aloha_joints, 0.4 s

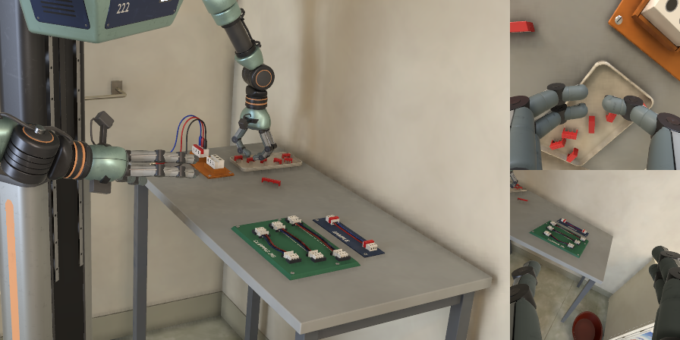R joints -59 43 131 -62 30 136, 246 -133 280, 47 83 -29, 83 -32 45, 126, tips 0 -75 146, 12 74 147, -12 74 147. L joints -55 62 63 104 -31 -55, 50 672 33, 0 0 -100, -100 9 0, 14, tips 0 16 129, 12 -15 130, -12 -15 131. Torso joints 874. Base. Camera 867 -1174 736, -38 86 -34, 90 42 6
[-0.965, 1.083, 1.102, 1.823, -0.546, -0.962, 0.11, 0.000, 0.016, 0.129, 0.012, -0.015, 0.130, -0.012, -0.015, 0.131, -1.022, 0.743, 2.295, -1.083, 0.524, 2.370, 1.00, 0.000, -0.075, 0.146, 0.012, 0.074, 0.147, -0.012, 0.074, 0.147, 0.874, 0.000, 0.000, 0.000]

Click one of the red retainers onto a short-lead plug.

[-0.952, 1.077, 1.073, 1.845, -0.559, -1.054, 0.11, 0.000, 0.017, 0.129, 0.012, -0.015, 0.130, -0.012, -0.015, 0.130, -1.022, 0.743, 2.295, -1.084, 0.524, 2.370, 1.00, 0.000, -0.075, 0.146, 0.012, 0.074, 0.147, -0.012, 0.074, 0.147, 0.874, 0.000, 0.000, 0.000]
